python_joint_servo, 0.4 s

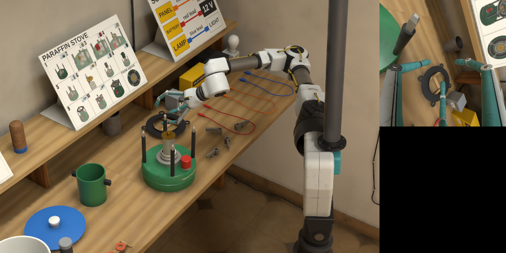R joints 106 84 -93 119 -127 64 -65, 624 -416 153, 74 -18 -65, 14 -90 41, 74, tips 0 -44 200, 37 22 200, -38 22 200. Torso joints 261. Base. Camera 250 1509 1534, 11 -80 -59, -99 -15 2
arm.servo_j([1.842, 1.461, -1.622, 2.082, -2.209, 1.119, -1.132])
arm.gripper.move(0.074)
arm.move_thumb(0.000, -0.044, 0.200)
arm.move_index(0.037, 0.022, 0.200)
arm.move_middle(-0.038, 0.022, 0.200)
torso.move(0.261)
base.move(0.000, 0.000, 0.000)

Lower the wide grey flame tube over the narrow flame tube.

arm.servo_j([1.785, 1.409, -1.754, 1.988, -2.513, 0.897, -1.381])
arm.gripper.move(0.093)
arm.move_thumb(0.000, -0.055, 0.200)
arm.move_index(0.048, 0.027, 0.200)
arm.move_middle(-0.048, 0.027, 0.200)
